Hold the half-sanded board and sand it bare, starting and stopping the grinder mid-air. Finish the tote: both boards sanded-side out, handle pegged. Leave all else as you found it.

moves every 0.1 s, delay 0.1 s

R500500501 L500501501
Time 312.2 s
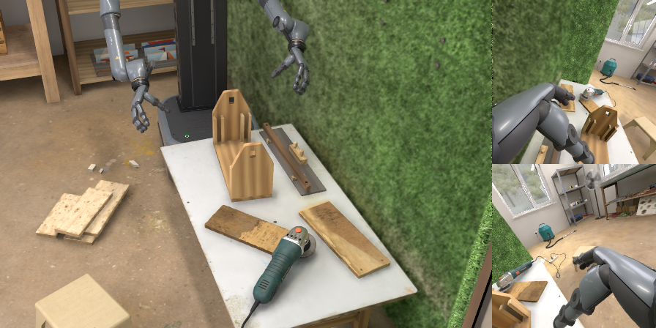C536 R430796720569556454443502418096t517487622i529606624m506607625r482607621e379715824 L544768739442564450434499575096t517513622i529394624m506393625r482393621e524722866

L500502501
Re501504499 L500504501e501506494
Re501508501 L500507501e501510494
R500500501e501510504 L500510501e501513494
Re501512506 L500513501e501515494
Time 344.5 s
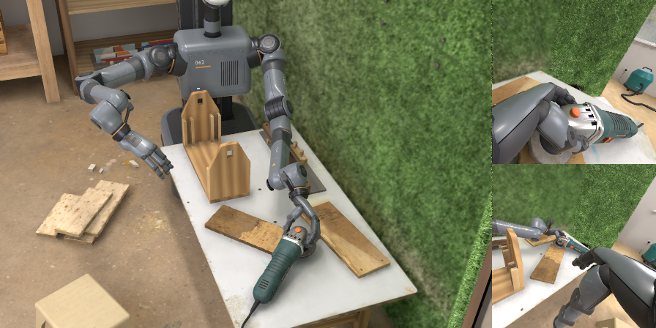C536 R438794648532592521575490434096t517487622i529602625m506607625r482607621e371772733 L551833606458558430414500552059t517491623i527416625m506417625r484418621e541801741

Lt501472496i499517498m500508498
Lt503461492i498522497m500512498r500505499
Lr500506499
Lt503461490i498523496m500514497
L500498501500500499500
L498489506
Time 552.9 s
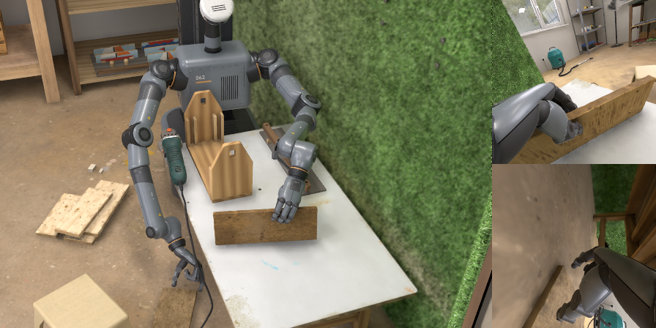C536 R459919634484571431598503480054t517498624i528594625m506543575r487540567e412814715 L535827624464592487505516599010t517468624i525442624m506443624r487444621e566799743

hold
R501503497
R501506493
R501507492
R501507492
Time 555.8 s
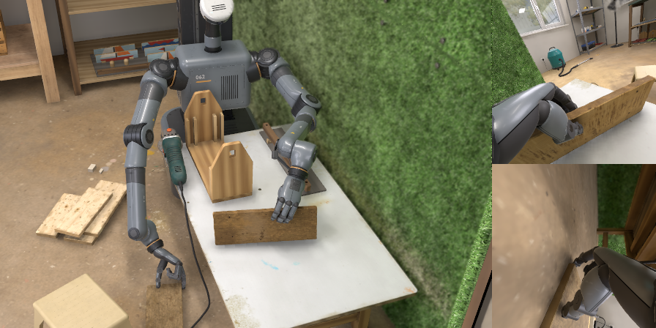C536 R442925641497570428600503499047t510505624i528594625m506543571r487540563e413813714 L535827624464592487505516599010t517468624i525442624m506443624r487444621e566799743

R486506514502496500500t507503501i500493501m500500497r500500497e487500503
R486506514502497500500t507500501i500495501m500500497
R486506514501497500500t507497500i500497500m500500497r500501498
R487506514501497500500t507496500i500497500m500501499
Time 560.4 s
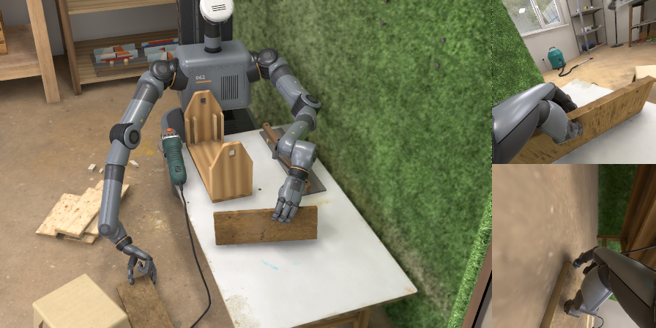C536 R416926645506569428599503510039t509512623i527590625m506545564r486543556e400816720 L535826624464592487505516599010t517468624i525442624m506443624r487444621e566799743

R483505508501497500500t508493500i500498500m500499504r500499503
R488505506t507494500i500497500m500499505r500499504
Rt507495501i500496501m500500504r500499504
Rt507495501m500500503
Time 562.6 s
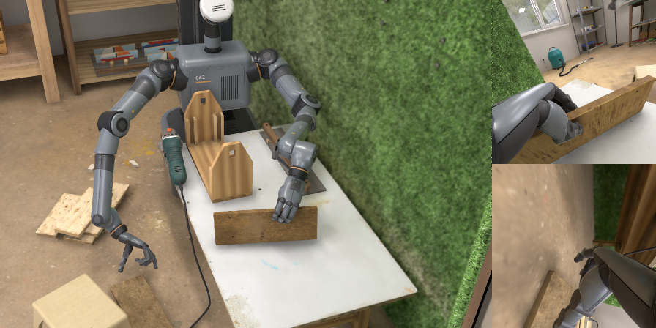C536 R413916651509569428599502515096t516478618i530616616m506573611r486553601e391803719 L535827624464592487505516599010t517468624i525442624m506443624r487444621e566799743

Rm500525494
Rm500511495r498515492
Rt500501500i500500501m500503500r500504499
R500500500499505498500t500506505i499494506m500495506r500496505 L500499500
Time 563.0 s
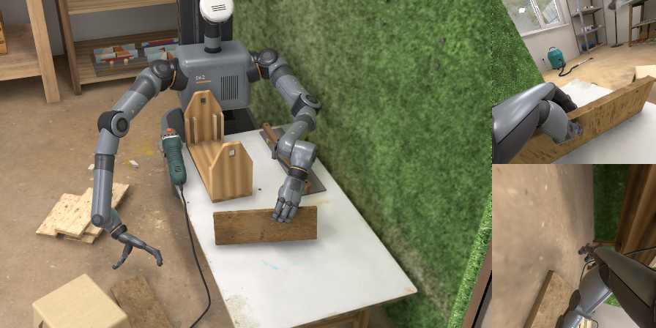C536 R413916651509569428599502515096t517463607i532629606m506627610r480625607e391803719 L535827624464592487505516599010t517468624i525442624m506443624r487444621e566799743

R501500499499512495500t500510509i499488510m500488510r501489509
R501501498499516494500t500512509i498486510m500487509r501488509
R502500497499517493500t500512507i499488508m500494504r501495504
R501500497498517493500t500509504i499494503m500494503r501495503
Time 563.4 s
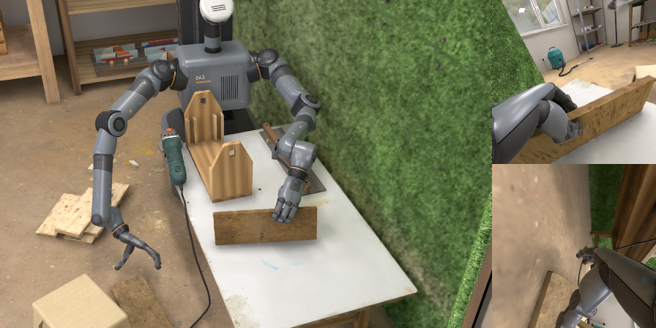C536 R413916650502568426600497500096t517472614i531619615m506619618r481618614e388804721 L535827624464592487505516599010t517468624i525442624m506443624r487444621e566799743

R501500497498517493500i500498502m500499501r500497502
R501501497498516493500t499501500i500497501m500496501
R502501497498516493500t500494497i500499501m500498501
R501500497498517493500t500499500
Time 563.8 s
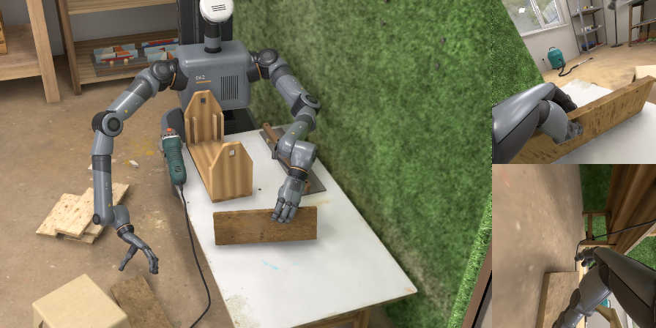C536 R413916649490567426596487475096t517481619i530613619m506615620r481614617e384807725 L535827624464592487505516599010t517468624i525442624m506443624r487444621e566799743

R501500497498517493500t500506502i500496501
R501500497499516493500t500498499i500501500m500501500
R501501497499516493500t500501500i500501500m500500501
R501500497499516493500i500502500
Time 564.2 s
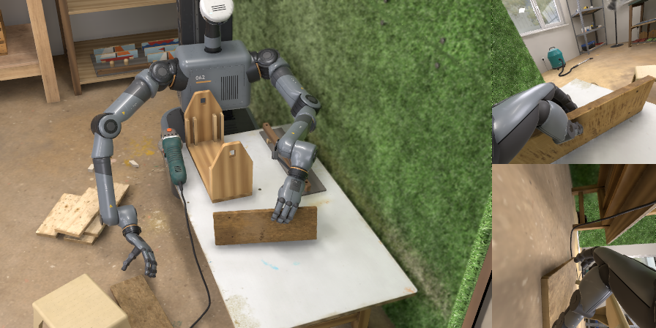C536 R413917648478567429585477452096t517482619i530610620m506613621r481613618e381812729 L535827624464592487505516599010t517468624i525442624m506443624r487444621e566799743

R501500497499516493500
R501500496499516493500
R501500497499517492500m500500499
R500500496499517492500e504509503
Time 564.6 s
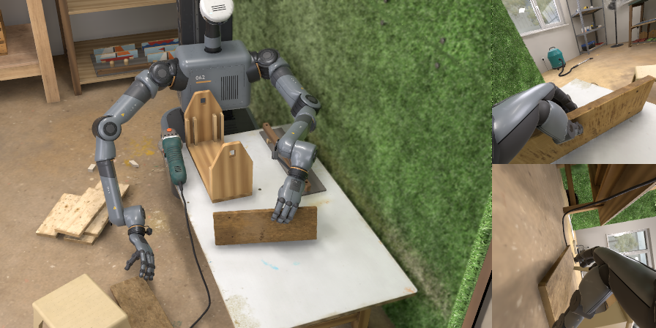C536 R413917646469570435568468434096t517481618i530612620m506613622r481613618e381817732 L535827624464592487505516599010t517468624i525442624m506443624r487444621e566799743

R499500496500516492500e505508500
R500499496501516492500
R499499496501516492500
R499500496501516492500
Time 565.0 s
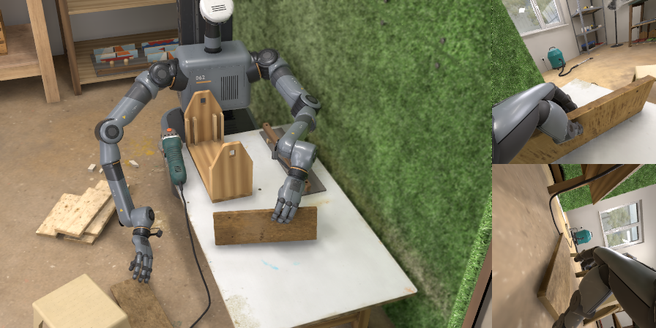C536 R412917645463574444545462419096t517481618i530612620m506613621r481613618e383821733 L535827624464592487505516599010t517468624i525442624m506443624r487444621e566799743

R499500496501516492500
R499499496502515491500
R499499496502515491500
R498499495502515491500
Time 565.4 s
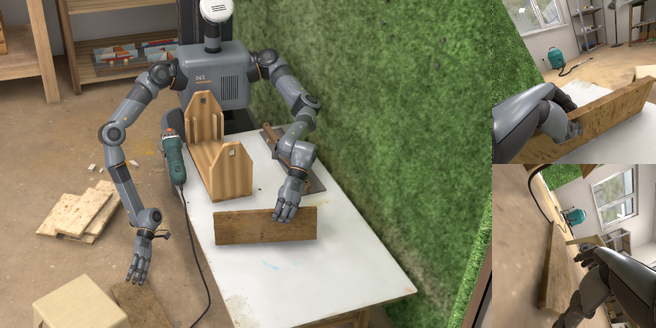C536 R412918644461580456520460410096t517481618i530612620m506613621r481613618e385824734 L535827624464592487505516599010t517468624i525442624m506443624r487444621e566799743

R498499496502515491500
R498499496503515490500e506501496
R497499495503515490500
R497498494503514490500
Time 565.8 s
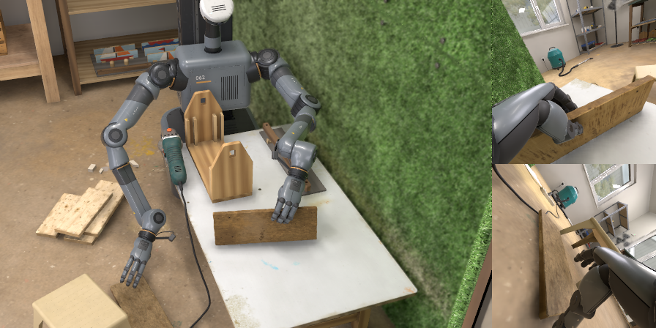C536 R411918642464587468493463407096t517481618i530612620m506613621r481613618e387825733 L535827624464592487505516599010t517468624i525442624m506443624r487444621e566799743

R497499496503514489500
R497499496503514489500
R496499496504514489500
R496499495504514489500
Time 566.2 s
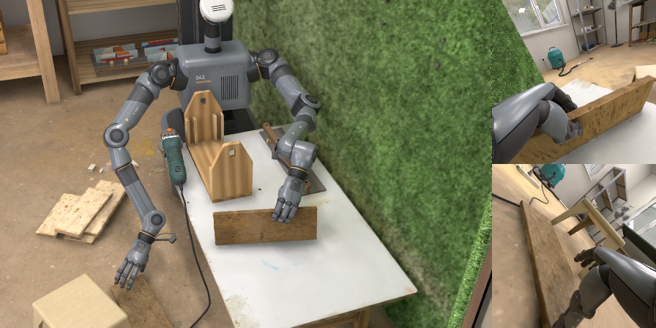C536 R410918641473594479468471410096t517481618i530612620m506613621r481613618e389826732 L535827624464592487505516599010t517468624i525442624m506443624r487444621e566799743

R496498495503513489500
R496499496503513489500
R496499496504514489500
R496500496504514489500e505497494
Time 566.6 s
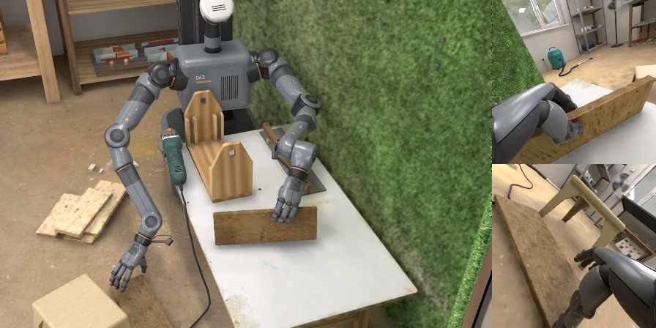C536 R409918639486598489446483417096t517481618i530612620m506613621r481613618e390826731 L535827624464592487505516599010t517468624i525442624m506443624r487444621e566799743

R496499495503513489500
R495499495503513489500
R496501496504514489500
R496504497504512491500
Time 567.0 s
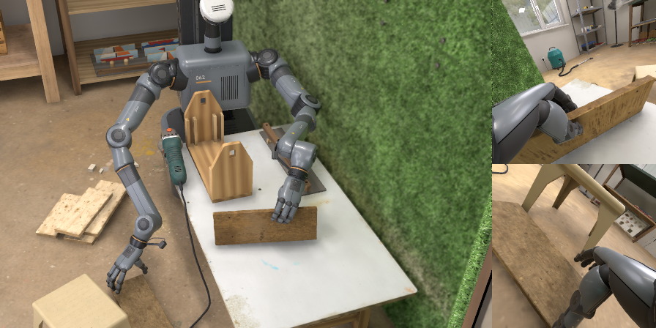C536 R407918637501600496429498430096t517481618i530612620m506613621r481613618e392825729 L535827624464592487505516599010t517468624i525442624m506443624r487444621e566799743

R497508497503509493500
R498507498501506495500
hold
hold
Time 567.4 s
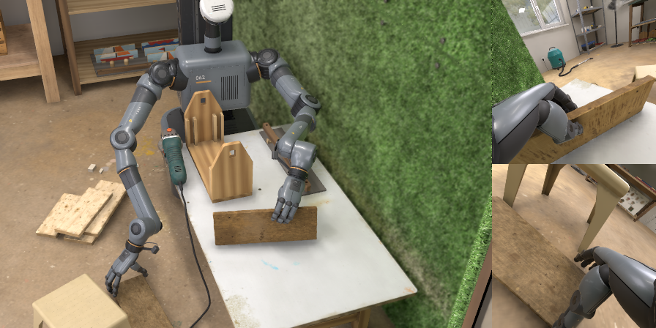C536 R407921636512599499420509441096t517481618i530612620m506613621r481613618e396827728 L535827624464592487505516599010t517468624i525442624m506443624r487444621e566799743

hold
R494502499500496501500
R489505498501493502500
R490507499501494502500
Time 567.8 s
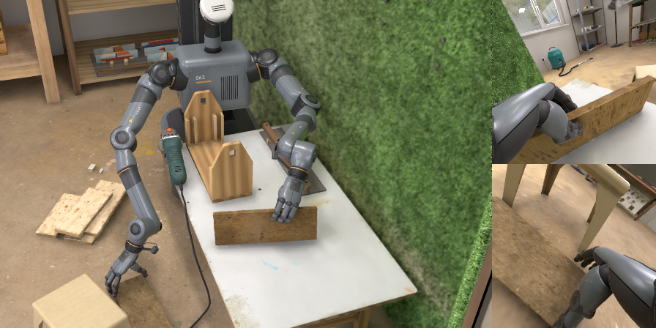C536 R406921636512599499421509439096t517481618i530612620m506613621r481613618e396827728 L535827624464592487505516599010t517468624i525442624m506443624r487444621e566799743

R496507499500496501500
R498508500
R500508500
R502506502
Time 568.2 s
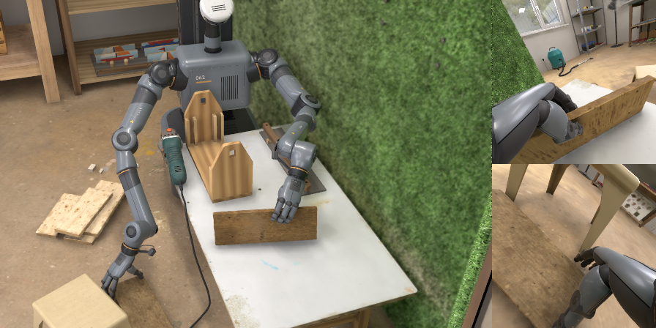C536 R403925636510599501425508435096t517481618i530612620m506613621r481613618e398828728 L535827624464592487505516599010t517468624i525442624m506443624r487444621e566799743

R504503503500501500500t500503501i500497501m500498501r500497502
R505501503m500500501
R506501503t500509503i500493502m500498500
R505503503t500516504i499490503m500497500r500495502
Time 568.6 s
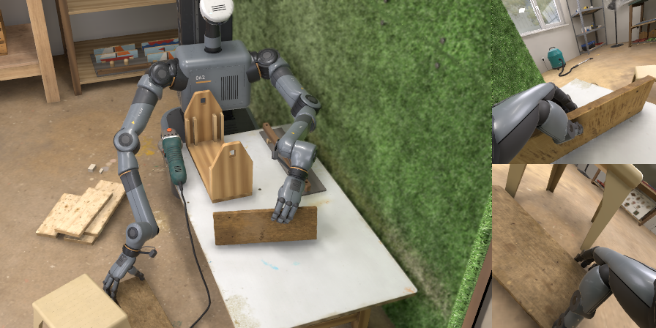C536 R404926637510599501424508435096t517482619i530611621m506612622r482611619e399829728 L535827624464592487505516599010t517468624i525442624m506443624r487444621e566799743

R504505503499500501500t500519505i499487505m500495501
R505507502t500519504i499487504 L501499501
R505510503t501519504m500497501
Rt501518504i499487504r500499500
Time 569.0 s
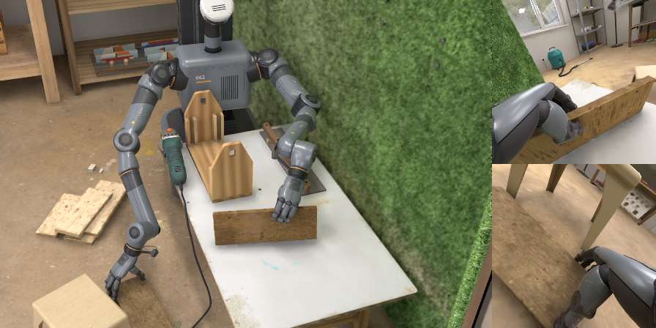C536 R405926637510599501424508436096t516485620i530611621m506608622r482607621e399830729 L535826624464592487505516599010t517468624i525442624m506443624r487444621e566799743

Rt501515503i499488504m500499500r500499500
Rt501513503i499489504 L500500499
Rt501511503i499489504
R504510503498499503500t502509503i499490504m500500501
R505509504497499504500t502508502
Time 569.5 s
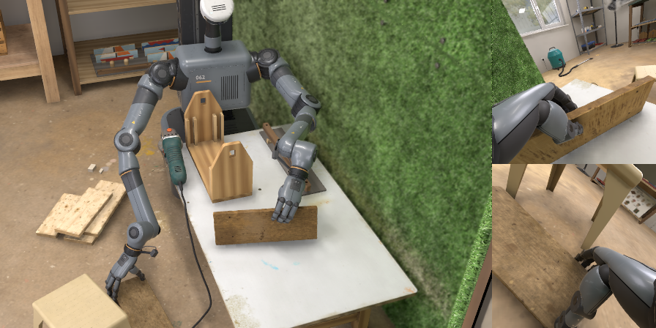C536 R405926637511599501423509436096t515486620i530612620m506609622r482606621e399830728 L535826624464592487505516599010t517468624i525442624m506443624r487444621e566799743

R506507504497499505500t502508502i499492503m500501500
R506507505496499506500t502505501i499493502
R506506504496499507500t502502500i499493502m500501499
R506506504496499507500t502500500i499494502m500502499
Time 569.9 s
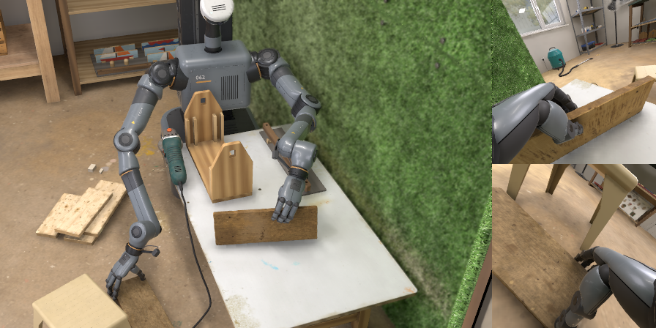C536 R406925637507600499423505436096t515487621i530613620m506610622r482606621e399830729 L535826624464592487505516599010t517468624i525442624m506443624r487444621e566799743

R506506504495499507500m500501500
R506506505494499507500t502504501i499492503
R505506505494499507500t502507502m500498501r500504499 L499499499
R503506505495500508500t502507502i500496501r500505498 L499500499
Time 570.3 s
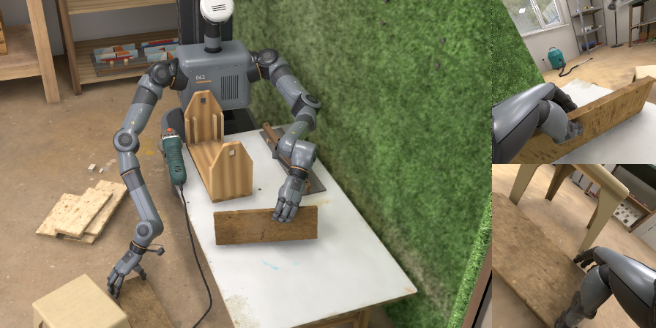C536 R407924637501600494424496435096t515486620i529607622m506611622r482606621e398830730 L535826624464592487505516599010t517468624i525442624m506443624r487444621e566799743

R502506505494500508500i500498501
R502507505494500508500t503496499i501505498m500501500
R502507505494500508500t503494498i501506498e506505501 L499500500
R502507505494500507500t503494498e506504500
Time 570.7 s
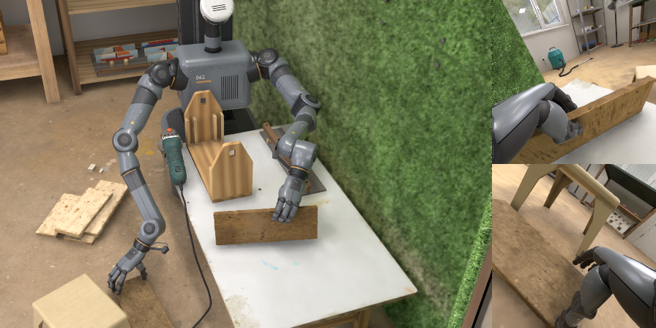C536 R407922638493599488425487435096t515488621i529605623m506609623r482610619e397831730 L535826624464592487505516599010t517468624i525442624m506443624r487444621e566799743

Rt503495499
Rt503495499 L500500499
hold
R503510503
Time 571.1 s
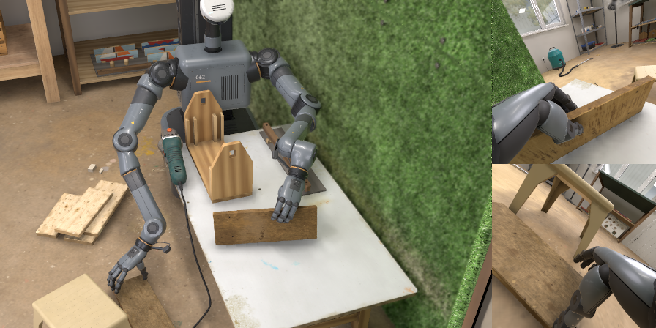C536 R407922638489598483425481436096t517484620i529610621m506611623r482611619e397830730 L535826624464592487505516599010t517468624i525442624m506443624r487444621e566799743

hold
hold
R500501500500500500500
Rt502499500
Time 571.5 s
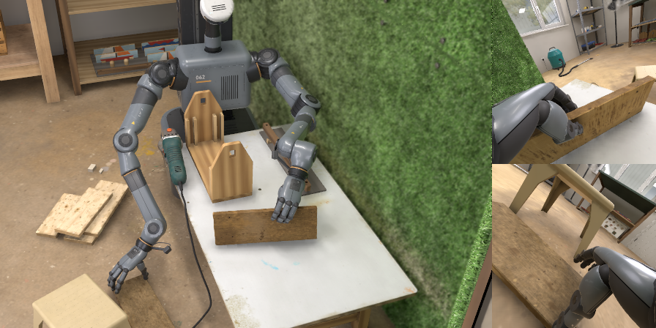C536 R407922638489598483426481436096t517482619i529610621m506611623r482611619e398831730 L535826624464592487505516599010t517468624i525442624m506443624r487444621e566799743

hold
Rt501501500
hold
R500502500500500500500t501498499i500503498m500504498r500503498
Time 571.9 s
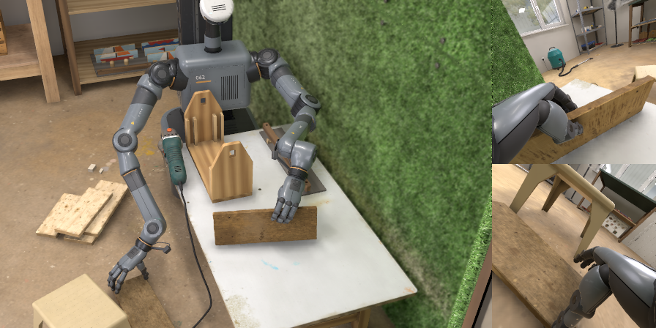C536 R407922638490598484425482436096t518481619i529610621m506611623r482611619e397830730 L535827624464592487505516599010t517468624i525442624m506443624r487444621e566799743

R499504500502501498500t501490496i501509495m500509495r499509494
R499505500503502496500t500485491i502514491m500511492r499513491
R500506500504502495500t500483486i502514490m500514490r499510493
R499506499505502495500t500488488m500510492r499509493
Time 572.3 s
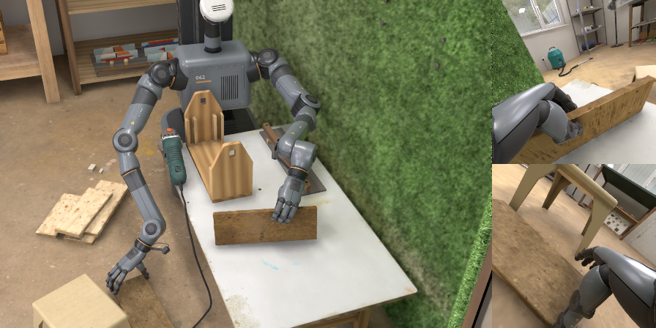C536 R407923638493599487424486436096t518475617i530618617m506618618r481618614e397830730 L535827624464592487505516599010t517468624i525442624m506443624r487444621e566799743

R499504498505502494500t499497495r499506495 Lt504465484r499503499
R499504499504502494500t499501500
R499505500504501495500
R499506500503501496500t499500500
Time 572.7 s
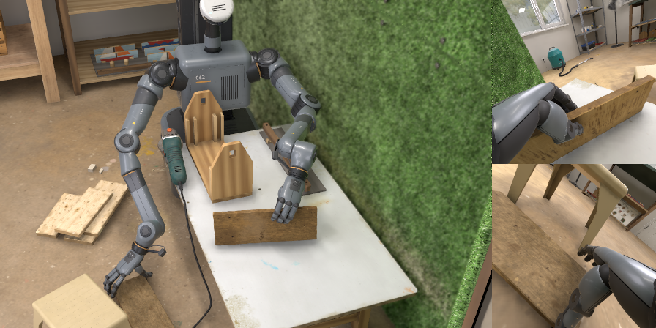C536 R407926638501600494422497438096t518466608i531627609m506628610r480628607e399830729 L535827624464592487505516599010t517469624i525442624m506443624r487444621e566799743

R500507499502501498500
R500507500t500503503i500496503m500497503r500497503
R500505500t500504505i499494504m500495504r501495504
R500503500t500504505i499495504m500495504
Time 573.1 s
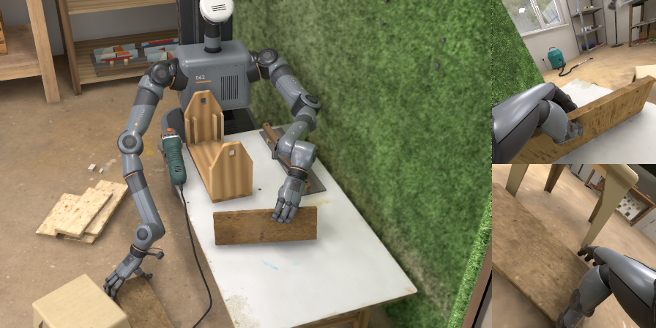C536 R407929638505600498421503439096t517466609i531626610m506628611r480628607e403831729 L535827624464592487505516599010t517469624i525442624m506443624r487444621e566799743

Rt500503504i499496504m500494504r501495504
Rt500500499i500501499m500495504r500495504
Rm500495504
Rm500495504r501495504
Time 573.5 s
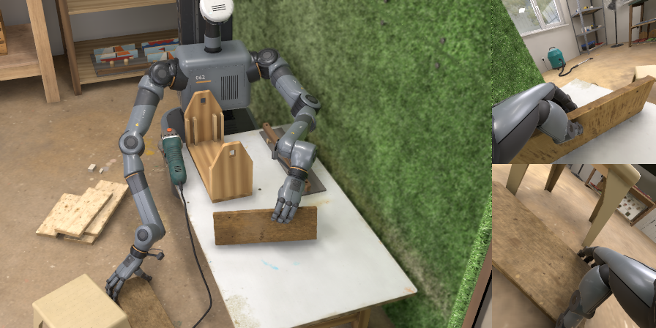C536 R407929638505600498421502439096t517470613i531622614m506622616r481621612e403832729 L535827624464592487505516599010t517469624i525442624m506443624r487444621e566799743

Rm500494504r501495503
Ri500501500m500493504r501495503
Ri500501500m500492504r501495503
Rm500492504r500496503
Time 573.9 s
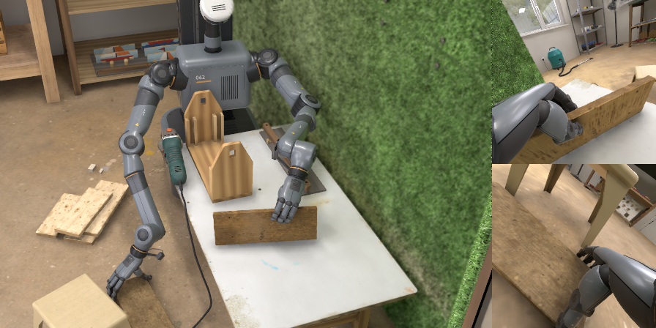C536 R407929638504600497421501439096t517468611i531623612m506619619r481615616e403832729 L535827624464592487505516599010t517469624i525442624m506443624r487444621e566799743

Rm500491504r500496503
Rm500491504r501495503
Rm500490504r501494502
Rr501494501
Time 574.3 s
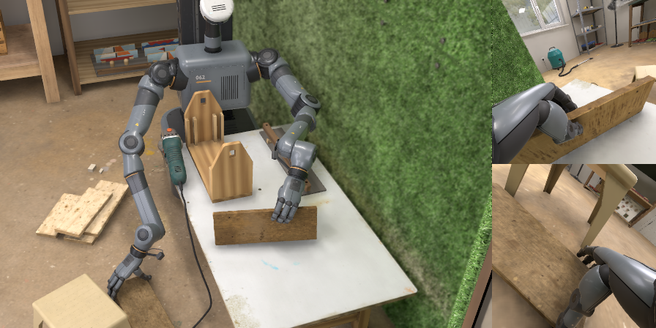C536 R407928638503600497421500439096t517468611i531624612m506618621r482610620e403832729 L535827624464592487505516599010t517469624i525442624m506443624r487444621e566799743

Rm500490504r500499500
Ri500500499m500489503r500501500
Rr500502500
Rm500489503
Ri500501500
R503503503500500500500i500502499
R503502503499500501500
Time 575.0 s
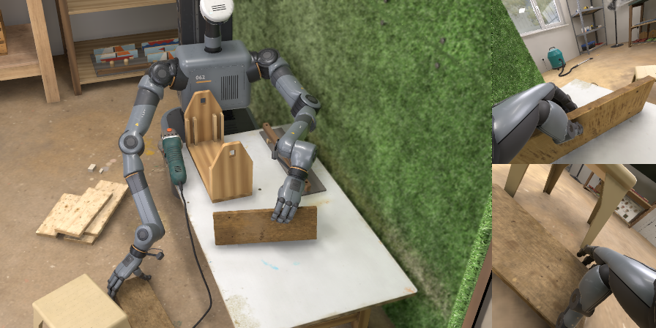C536 R407928638503600497421500439096t517468610i531624611m506616622r482610620e403832728 L535827624464592487505516599010t517469624i525442624m506443624r487444621e566799743

R503501502499500502500
R503500502498500503500t500507505i500496503m500495501r500502498
R503499502498500504500t499520511i500489506m500492501
R503498502498500504500t499532514i499483507m500487501r500502499
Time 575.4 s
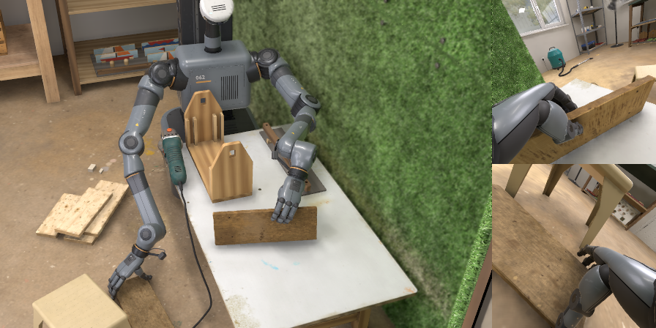C536 R407928638499600494421496439096t517468611i531625611m506612623r482610620e403832729 L535827624464592487505516599010t517469624i525442624m506443624r487444621e566799743

R502498501497500505500t499532512i499484506m500484502r500495502
R501498501496499506500t498530510i500485506m500479503r500493502
R501497501496499507500t499530510i499485506m500478503r501491503
R502497501496500508500t498530510i500485506
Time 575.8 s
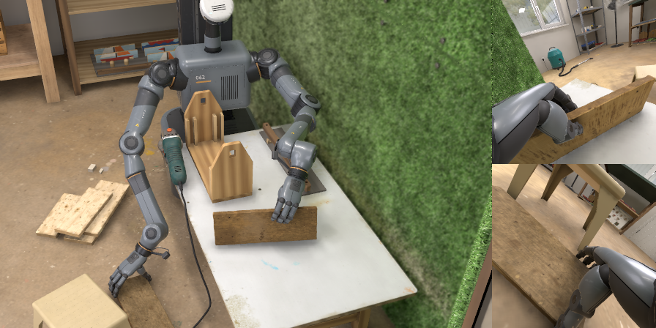C536 R408927638493599491421489439096t517474616i531619614m506615622r482611619e403833729 L535827624464592487505516599010t517469624i525442624m506443624r487444621e566799743

R503497502496500508500t498530510i500486505m500479503r500494502
R503498502496499507500
R503498502496499507500
R503498502496499508500t499530511i500487505r500494502
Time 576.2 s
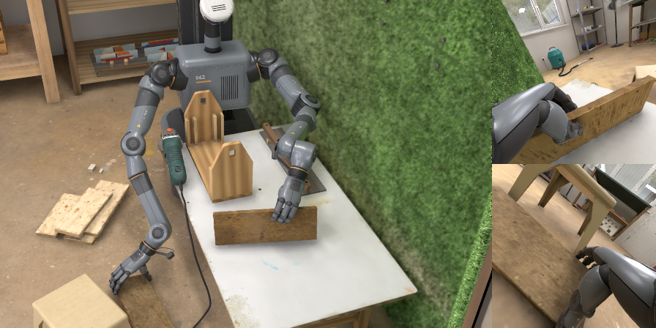C536 R408925639483598486423478440096t517472615i530617615m506613623r482610619e405834729 L535827624464592487505516599010t517469624i525442624m506443624r487444621e566799743

R503498502496499508500i500487505
R503498502496499508500t499530511i500487505
R503500502t499530511i500488504
Ri500488504
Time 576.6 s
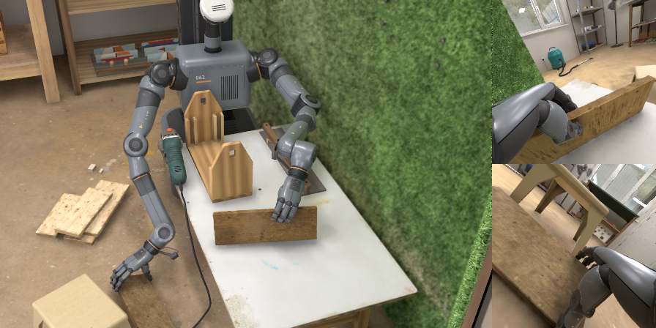C536 R409923639474595481425468442096t517471614i530617615m506612623r482609620e407835730 L535827624464592487505516599010t517469624i525442624m506443624r487444621e566799743

Ri500488504
Ri500488505
R500502502t499529511i500488505
R499501505500499502500i500487505r500494502e496498500
R497500509500500503500t498528511i500487505e493497500
